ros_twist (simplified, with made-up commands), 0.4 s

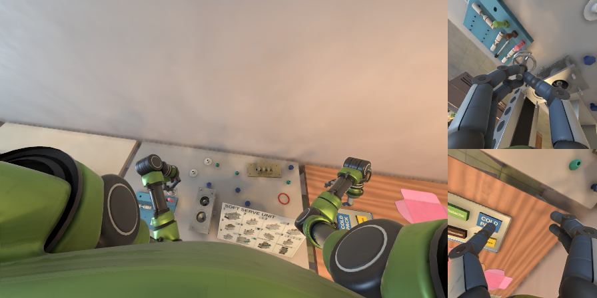R 395 -552 197, 0 0 -100, 87 50 0, 90, tips 0 -55 146, 12 53 147, -12 53 147. L 278 322 240, -27 12 -95, 62 -73 -27, 0, tips 0 8 145, 12 -12 147, -12 -4 145. Base. Camera 99 10 1022, 50 8 -86, 16 -99 0

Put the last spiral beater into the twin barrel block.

right_twist: {linear: {x: 0.000, y: -0.001, z: -0.001}, angular: {x: 0.00, y: 0.00, z: 0.00}}
right_gripper: {position: 0.090}
right_thumb: {thumb_x: 0.000, thumb_y: 0.000, thumb_z: 0.000}
right_index: {index_x: 0.000, index_y: 0.000, index_z: 0.000}
right_middle: {middle_x: 0.000, middle_y: 0.000, middle_z: 0.000}
left_twist: {linear: {x: -0.108, y: -0.235, z: -0.055}, angular: {x: -0.11, y: -0.12, z: -0.49}}
left_gripper: {position: 0.000}
left_thumb: {thumb_x: 0.000, thumb_y: 0.000, thumb_z: 0.000}
left_index: {index_x: 0.000, index_y: 0.000, index_z: 0.000}
left_middle: {middle_x: 0.000, middle_y: 0.000, middle_z: 0.000}
cmd_vel: {linear: {x: 0.000, y: 0.000}, angular: {z: 0.000}}
